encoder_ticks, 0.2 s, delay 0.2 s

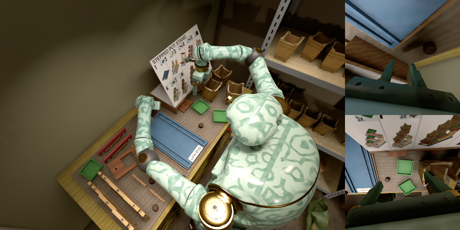R joints 112 54 -79 110 151 -134 -83, 476 -259 1012, -1 0 -100, 18 -98 0, 110. L joints 89 3 -74 56 95 -70 9, 671 -80 871, 29 -50 -82, 87 50 0, 40. Torso joints 223. Base. Camera 148 371 1739, 37 -44 -82, -79 -61 -3
3323,2663,1154,3296,3770,526,1107,110,3062,2081,1203,2689,3133,1249,2147,40,223,0,0,2048

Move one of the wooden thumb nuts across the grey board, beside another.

3322,2663,1155,3296,3770,526,1106,110,3050,2120,1276,2615,3257,1166,1901,40,223,0,0,2048
